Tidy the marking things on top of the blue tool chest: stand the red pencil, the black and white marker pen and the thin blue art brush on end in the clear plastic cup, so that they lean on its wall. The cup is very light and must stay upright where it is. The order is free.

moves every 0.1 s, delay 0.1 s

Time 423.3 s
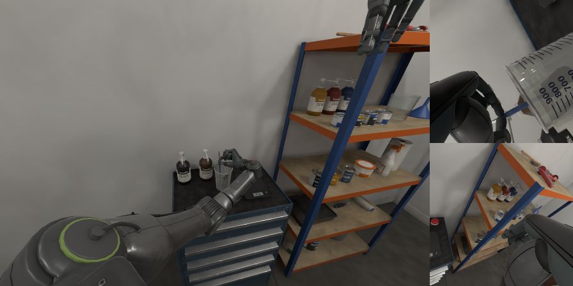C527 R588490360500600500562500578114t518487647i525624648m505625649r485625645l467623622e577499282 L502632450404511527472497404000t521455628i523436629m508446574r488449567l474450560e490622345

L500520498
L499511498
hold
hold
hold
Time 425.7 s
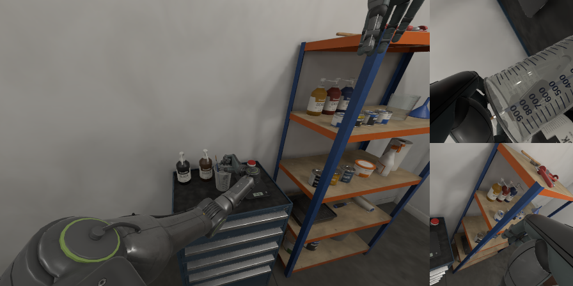C527 R588490360500600500562500578114t518487647i525624648m505625649r485625645l467623622e576499283 L502638450405511528472497404006t521462628i521427630m508449583r488452573l474453565e490623345

Lm500500503r500500502l500500503
Lm500500502r500500502l500500502
Lr500500502
Lr500500503l501500502
Lm500500501
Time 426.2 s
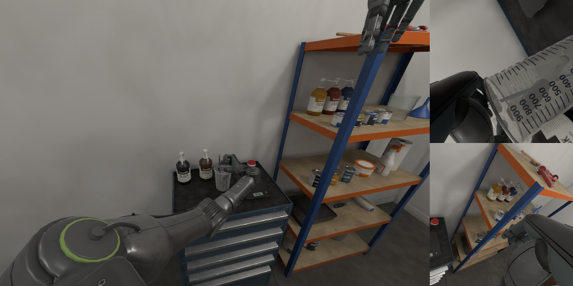C527 R588490360500600500562500578114t518487647i525624648m505625649r485625645l467623622e576499283 L502638450405511528472497404006t521462628i521427630m508449588r488452576l474453570e490623345

L500493498t500502500i499498500
L500484497
L501478494498503499500i500499500
L502477489494507498500
L504481483491512497500
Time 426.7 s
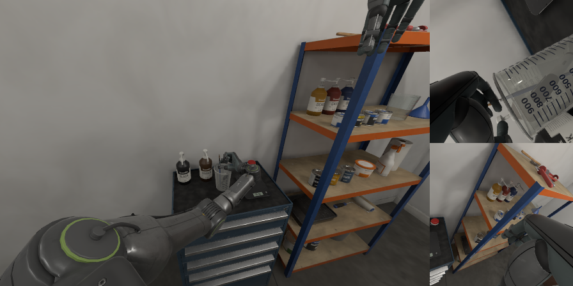C527 R588490360500600500562500578114t518487647i525624648m505625649r485625645l467623622e576499282 L502632449406513531469494405009t521463628i521425630m508449588r488452578l475453571e488625344

L505486478489515497500
L506490475488518497500
L506493474488519497500
L506494475487519496500
L506496476487519496500
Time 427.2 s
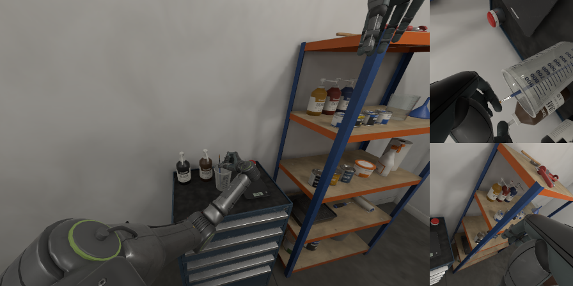C527 R588490360500600500562500578114t518487647i525624648m505625649r485625645l467623622e577499283 L505629441416523549447482417009t521463628i521425630m508449588r488452578l475453571e480634339

L505497477486519496500
L503500478486519496500
L501502479486518496500
L499505480486518497500
L498507481485518497500
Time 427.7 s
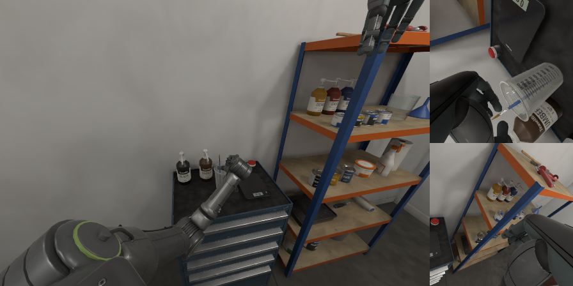C527 R588490360500600500562500578114t518487647i525624648m505625649r485625645l467623622e577499283 L507630432436541565423470443009t521463628i521425630m508449588r488452578l475453571e467639337

L496509482485519497500
L495512483485519497500
L492515485484519498500
L491516486484518498500
L490518487484518498500
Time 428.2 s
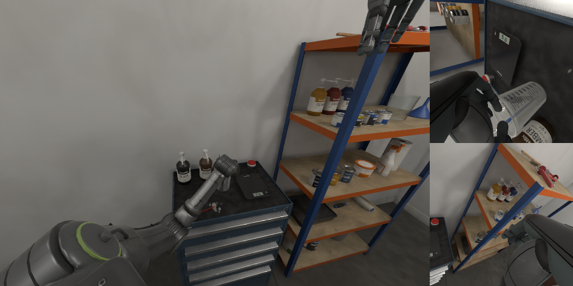C527 R588490360500600500562500578114t518487647i525624648m505625649r485625645l467623622e577499283 L506636426457557570411463474009t521463628i521425630m508449588r488452578l475453571e451638341

L490518488484518497500
L489519488484518497500
L489519488484519498500
L489519488484519498500
L489519489484519498500
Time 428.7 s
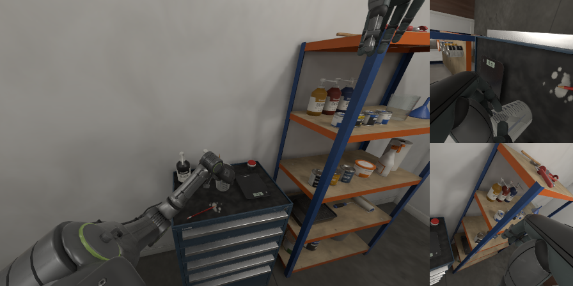C527 R589490360500600500562500578114t518487647i525624648m505625649r485625645l467623622e577499283 L503646420477573565407463509009t521463628i521425630m508449588r488452578l475453571e435633346

L490519489484518497500
L490519490485518497500
L490520490485518498500
L490520490485518498500
L490519490484519498500
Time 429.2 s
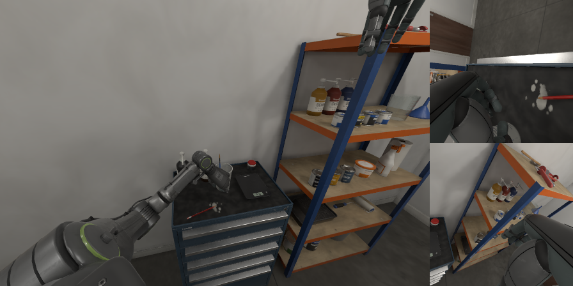C527 R589490360500600500562500578114t518487647i525624648m505625649r485625645l467623622e577499283 L501654416494585553413470538009t521463628i521425630m508449588r488452578l475453571e427629348

L491519489484519498500
L491519489485519498500
L491519489485518498500
L491519490485518498500
L492519490485518499500
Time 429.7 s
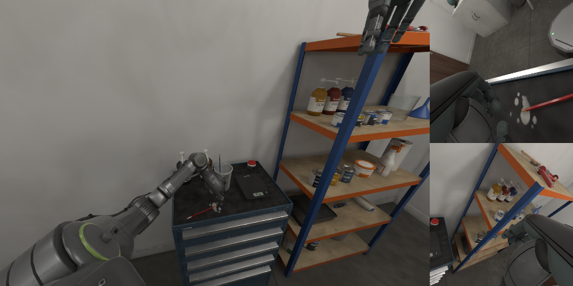C527 R589490360500600500562500578114t518487647i525624648m505625649r485625645l467623622e577499282 L497664411509594532427485567009t521463628i521425630m508449588r488452578l475453571e426626351

L493519490486518499500
L494518491487517499500
L495515492489514499500
L497510493492510499500
L498505495
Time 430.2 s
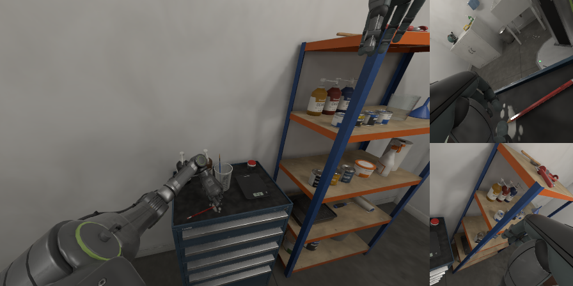C527 R589490360500600500562500578114t518487647i525624648m505625649r485625645l467623622e577499282 L494672407517598508447502585009t521463628i521425630m508449588r488452578l475453571e435623355

hold
hold
hold
hold
hold
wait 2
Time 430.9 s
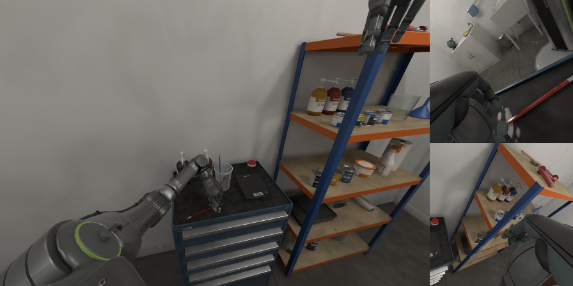C527 R589490360500600500562500578114t518487647i525624648m505625649r485625645l467623622e577499282 L494673406517598507448503585009t521463628i521425630m508449588r488452578l475453571e436623355

L500499498
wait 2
L501505497500501500500
L501511497500502500500
L502516497
L502517497
L501515497
